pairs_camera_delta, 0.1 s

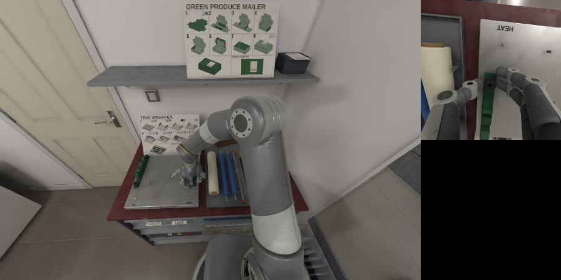R -102 242 827, 0 72 69, -100 5 -6, 27, tips 0 -28 176, 30 19 178, 0 23 178, -30 122 158. Base. Camera 816, 0 -72 -69

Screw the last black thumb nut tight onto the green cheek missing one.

position x=-1 y=+0 z=+0 rotation rx=+0.0 ry=+10.4 rz=+10.0 grip=-20 thumb thumb_x=+0 thumb_y=+12 thumb_z=-4 index index_x=+0 index_y=-8 index_z=-3 middle middle_x=+0 middle_y=-9 middle_z=-3 ring ring_x=+0 ring_y=-7 ring_z=+6 | base forward=+0 left=+0 turn_left=+0.0
